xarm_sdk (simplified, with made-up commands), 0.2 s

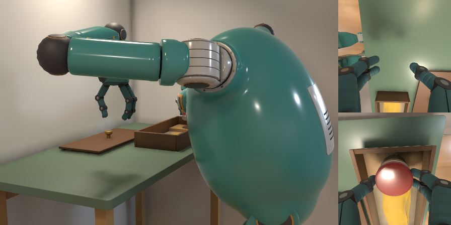R 336 -511 90, 0 0 -100, -100 6 0, 63, tips 0 -42 145, 12 37 146, -12 38 147. L 374 72 171, 0 0 -100, 100 -7 0, 60, tips 0 39 145, 12 -38 146, -12 -38 146. Base. Camera -262 1209 377, 37 -91 -16, -93 -38 -1
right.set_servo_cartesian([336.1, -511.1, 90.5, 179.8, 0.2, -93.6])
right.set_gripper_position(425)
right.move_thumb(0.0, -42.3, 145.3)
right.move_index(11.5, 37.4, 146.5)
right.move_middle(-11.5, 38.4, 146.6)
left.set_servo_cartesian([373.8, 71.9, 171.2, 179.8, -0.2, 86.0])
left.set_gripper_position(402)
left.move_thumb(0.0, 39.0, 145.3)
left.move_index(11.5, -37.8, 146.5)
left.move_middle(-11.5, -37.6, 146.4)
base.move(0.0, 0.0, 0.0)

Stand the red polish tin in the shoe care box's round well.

right.set_servo_cartesian([335.7, -513.3, 71.4, 179.7, 0.2, -93.6])
right.set_gripper_position(325)
right.move_thumb(0.0, -19.9, 141.7)
right.move_index(11.5, 18.3, 143.4)
right.move_middle(-11.5, 19.2, 143.5)
left.set_servo_cartesian([373.9, 71.9, 171.1, 179.8, -0.2, 86.0])
left.set_gripper_position(404)
left.move_thumb(0.0, 39.2, 145.3)
left.move_index(11.5, -37.7, 146.4)
left.move_middle(-11.5, -38.0, 146.5)
base.move(-0.2, -0.1, 0.0)
